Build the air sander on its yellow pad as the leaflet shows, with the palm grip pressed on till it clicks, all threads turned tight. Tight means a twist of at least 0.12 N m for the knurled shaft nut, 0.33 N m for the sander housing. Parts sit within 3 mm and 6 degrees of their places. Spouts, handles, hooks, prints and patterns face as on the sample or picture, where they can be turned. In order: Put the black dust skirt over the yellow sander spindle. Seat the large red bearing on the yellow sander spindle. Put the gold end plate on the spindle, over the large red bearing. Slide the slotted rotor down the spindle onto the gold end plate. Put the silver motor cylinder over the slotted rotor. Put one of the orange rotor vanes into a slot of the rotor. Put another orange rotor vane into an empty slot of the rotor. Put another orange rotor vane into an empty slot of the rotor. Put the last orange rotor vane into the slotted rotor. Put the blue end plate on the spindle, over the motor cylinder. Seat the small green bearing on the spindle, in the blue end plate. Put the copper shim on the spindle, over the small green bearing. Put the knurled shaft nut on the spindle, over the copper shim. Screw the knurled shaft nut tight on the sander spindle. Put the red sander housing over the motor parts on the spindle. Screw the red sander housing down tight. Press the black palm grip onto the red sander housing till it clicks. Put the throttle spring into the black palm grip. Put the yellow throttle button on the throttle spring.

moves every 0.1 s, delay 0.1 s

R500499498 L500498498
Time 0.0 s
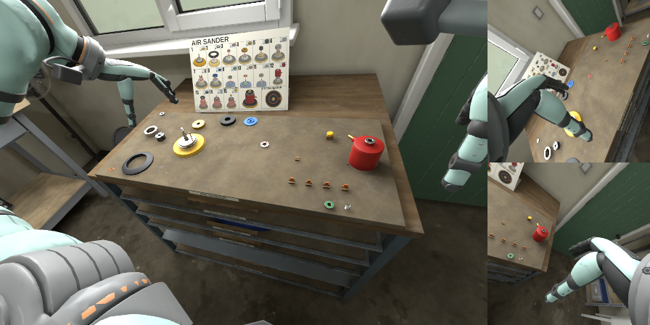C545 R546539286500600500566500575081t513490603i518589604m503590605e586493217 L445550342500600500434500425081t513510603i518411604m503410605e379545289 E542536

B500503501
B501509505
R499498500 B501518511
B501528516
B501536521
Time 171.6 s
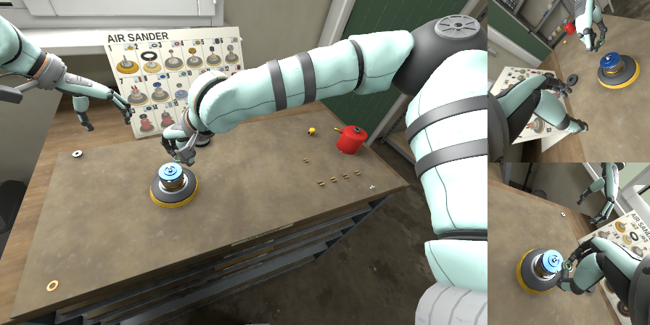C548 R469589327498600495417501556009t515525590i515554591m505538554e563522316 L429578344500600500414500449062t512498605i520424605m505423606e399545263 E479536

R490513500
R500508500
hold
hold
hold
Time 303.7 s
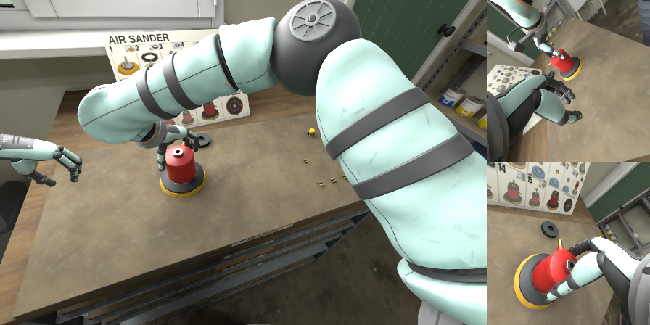C548 R468592335500600500561500579081t513492604i520584606m505587605e522519307 L415590312500600500414500449024t513479605i520442605m506443605e377559233 E479536

R502494500500457500500i500503499
R502498500499451500500
R501499499499448501500
R501499499500447501500
R502499499500447501500
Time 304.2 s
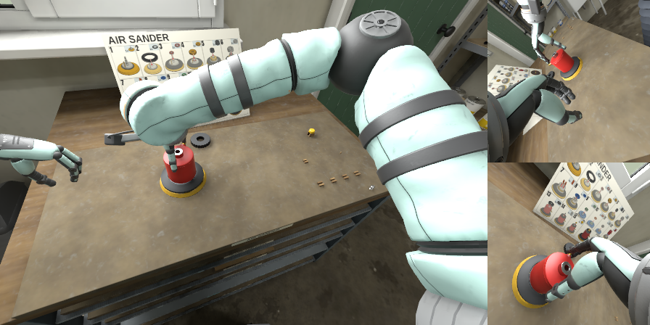C548 R467590335500600499483501599081t513492604i520585606m505587605e543524317 L415590312500600500414500449024t513479605i520442605m506443605e377559233 E479536

R502500499500447500500
R502501500500447500500
R501502500499447501500
R501503500499447501500
R501504500499447501500
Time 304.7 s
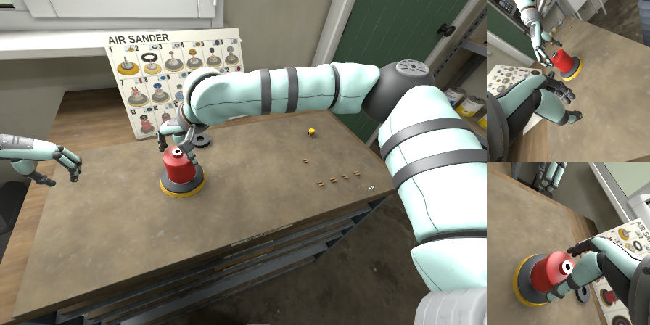C548 R468591335501600501407501537081t513492604i520585606m505587605e562537321 L415590312500600500414500449024t513479605i520442605m506443605e377559233 E479536

R501505499499447501500
R500506499499446501500
R500505499500451501500
R500504498500461500500
R501502498500475500500
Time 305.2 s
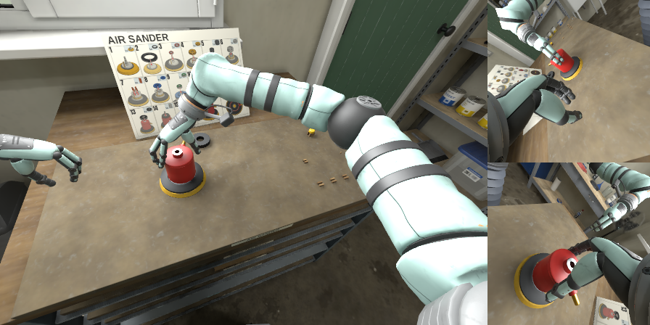C548 R468594335500600500418500443081t513492604i520585606m505587605e552552321 L415590312500600500414500449024t513479605i520442605m506443605e377559233 E479536

R502500498501490500500i501502499
R502499499
R502498499500500500500
Ri500503499
hold
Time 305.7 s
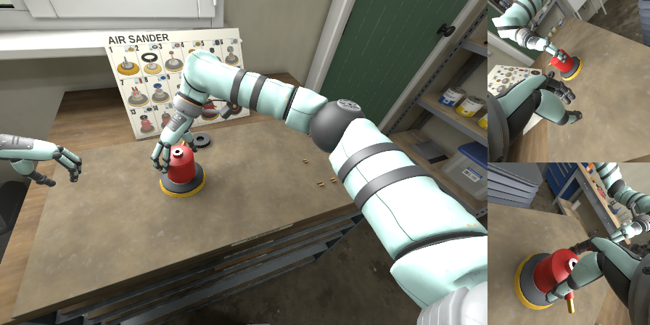C548 R468595335500600500433500426081t513492604i520585606m505587605e546553321 L415590312500600500414500449024t513479605i520442605m506443605e377559233 E479536

Rt500507500m500494500
R501499499t500513500m500489500
Rt500513500m500488500
Rt500502500m500488500
Rt500511501i500495501m500496500
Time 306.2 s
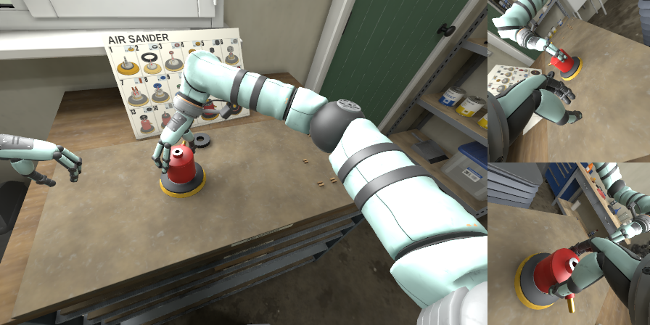C548 R468595335500600500433499426071t513500604i520586605m505579605e546553321 L415590312500600500414500449024t513479605i520442605m506443605e377559233 E479536

Rt501523500i499489502m500491499
Rt502534497i499486502m500487498
Ri499489502m500487499
Rt502535496i499488501m500486498
hold
R501499499500507500500t502534496
R501499499500520500500
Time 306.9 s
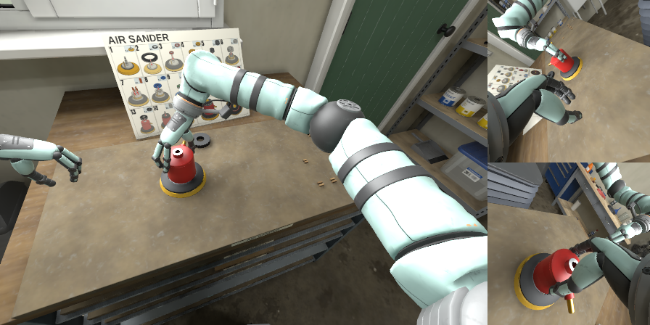C548 R468595335500600500433500426067t512500604i520582606m505577605e546553321 L415590312500600500414500449024t513479605i520442605m506443605e377559233 E479536

R501499500500533500500e527494502
R501499500500543500500
R501499499500548500500
R501499500500549500500
R501500499500550500500t504534496
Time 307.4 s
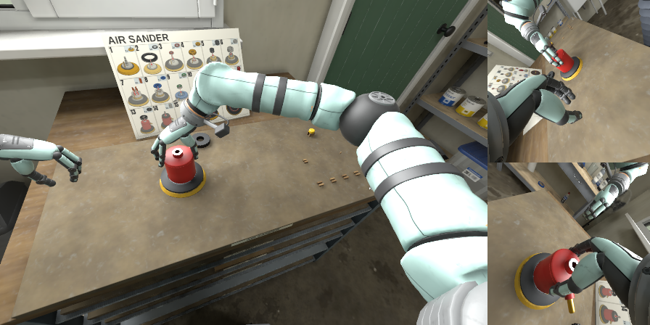C548 R467595335501600500402501482067t512500604i520582607m505577605e560548322 L415590312500600500414500449024t513479605i520442605m506443605e377559233 E479536

R501499499500549500500
R501499499500549500500
R501499499500550500500
R501499499501550499500
R501499500501549499500
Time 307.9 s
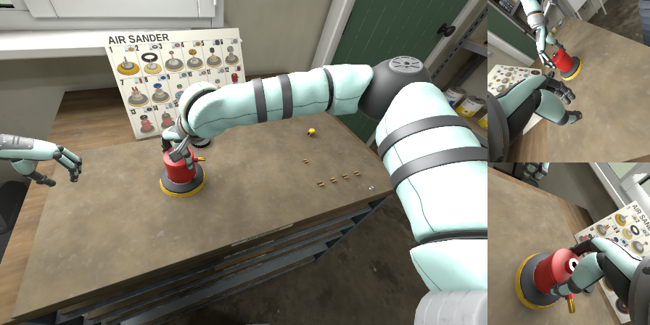C548 R467595335500600499428500569067t511500604i520582606m505578605e558534320 L415590312500600500414500449024t513479605i520442605m506443605e377559233 E479536

R500499500500550499500
R501499500500550499500
R501500500501550499500t505534496m500486499
R501500500500550499500
R501499500500545499500
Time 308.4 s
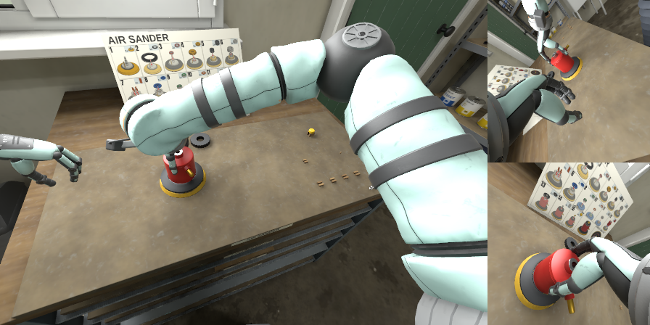C548 R467595336499600500514500599067t512500604i520582607m505577605e535525315 L415590312500600500414500449024t513479605i520442605m506443605e377559233 E479536

R501499499500538499500
R501499499500527499500e472496484
hold
R500499499500503500500
hold
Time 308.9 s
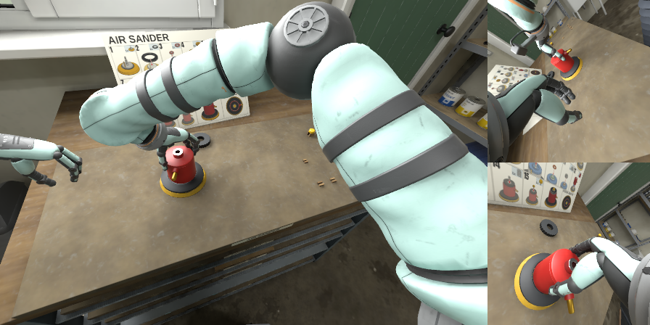C548 R468595336500600501566500575067t513500604i520582607m504577605e520520307 L415590312500600500414500449024t513479605i520442605m506443605e377559233 E479536

hold
Rt502517500i499495501m500493500
Rt501500500i500501500m500499500
Rt500499500m500501500
R501499500t500499500i500501500m500501500
Rt500499500m500502500
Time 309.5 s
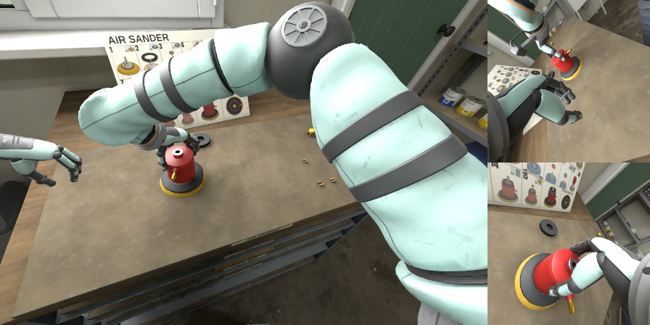C548 R467595336499600501567500574070t512498604i519583606m504579605e519520307 L415590312500600500414500449024t513479605i520442605m506443605e377559233 E479536

Rt501498500m500503500
Rt501493499i500503499m501508500
Rt501494500i501505499
Rt500497500i501506498m501504500
Ri500504499
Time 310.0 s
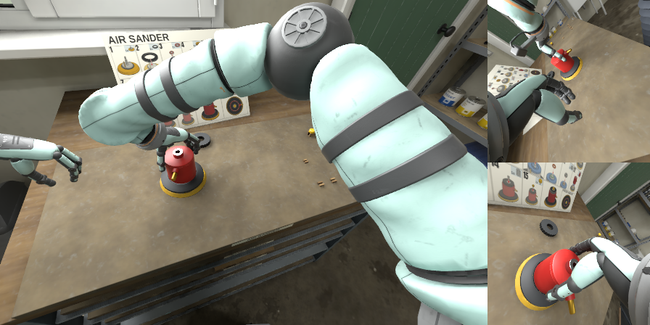C548 R467595336500600501567500574081t512491604i520586606m505586605e519520307 L415590312500600500414500449024t513479605i520442605m506443605e377559233 E479536

hold
hold
R501494499500496500500
R501486499500490500500i501500500
R502485499499479500500i500499500
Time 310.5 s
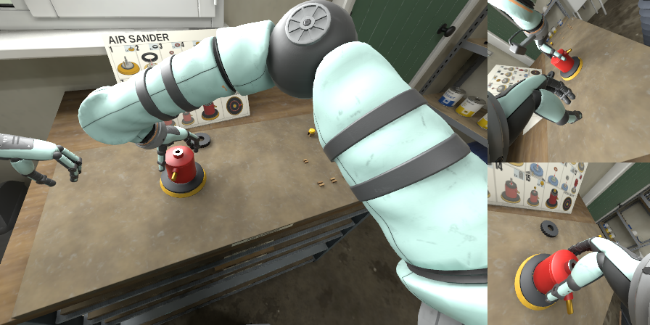C548 R467594335500600500564500577081t512492604i520588605m505587605e520520307 L415590312500600500414500449024t513479605i520442605m506443605e377559233 E479536

R502489499499466500500
R502494499500456500500
R502498499500450500500
R502499499500447501500
R502499499500446501500
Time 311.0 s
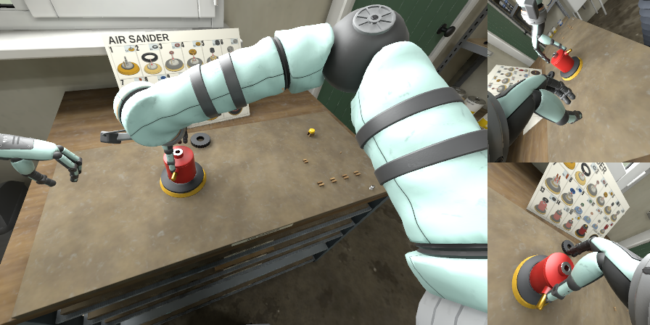C548 R467590335501600500492500600081t512492604i519584606m505587605e538521315 L415590312500600500414500449024t513479605i520442605m506443605e377559233 E479536

R502500499500446501500
R502502499499445500500
R502504499499445500500
R501507499499445501500
R500509500499451502500
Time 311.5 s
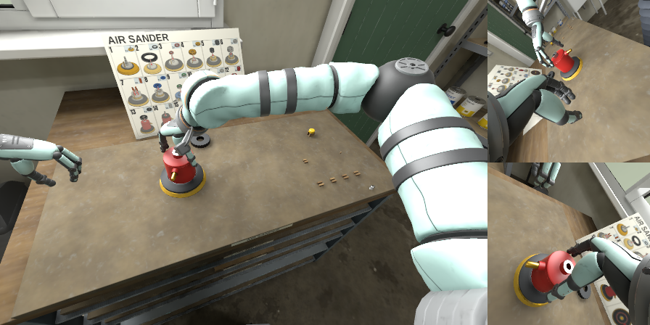C548 R468592335502600500410501543081t512492604i519584606m505587605e561535320 L415590312500600500414500449024t513479605i520442605m506443605e377559233 E479536

R500508500499461502500
R501505499500474501500
R501501499500488500500i501504499
hold
R501499498
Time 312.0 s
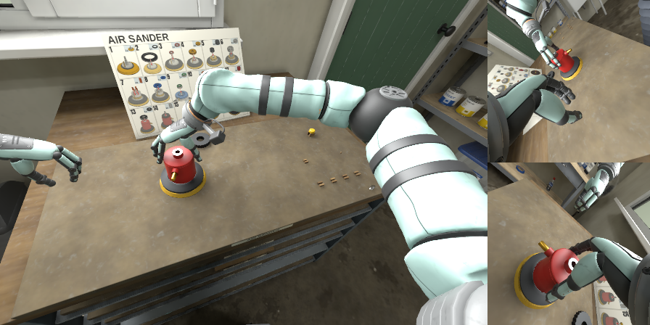C548 R468595335500600500400500492081t512492604i520586605m505587605e562546321 L415590312500600500414500449024t513479605i520442605m506443605e377559233 E479536

Ri500501500
Rt500508501i500494501m500495500
Rt500513501i500488501m500489500
Rt500513500i500488500m500488500
Rt500502500i500491499m500488500
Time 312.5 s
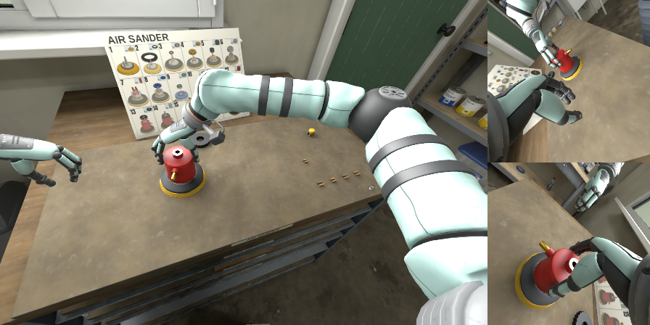C548 R468595335500600500400500492068t512499605i520579606m505580605e562546321 L415590312500600500414500449024t513479605i520442605m506443605e377559233 E479536

R501498499t500505501i499500500m500498500
Rt501518501i499495501m500494499
Rt502532499i499490502m500489499
Rt502532497i499487501m500486498
Rt502531496i499484500m500484498
